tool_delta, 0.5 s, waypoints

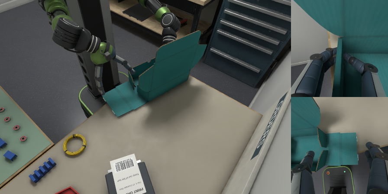R -100 521 493, 40 86 -33, -77 12 -62, 126, tips 0 -75 146, 12 73 147, -12 73 147. L 195 593 622, 57 57 -59, -79 18 -58, 4, tips 0 16 142, 12 -6 147, -12 -3 146. Base. Camera 1447, 1 78 62, 100 -2 0

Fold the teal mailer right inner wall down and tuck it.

R451615502515468514500t500500500i500500500m500501500 L492502504499503501496t500489496i500518491m500516492 B500500500
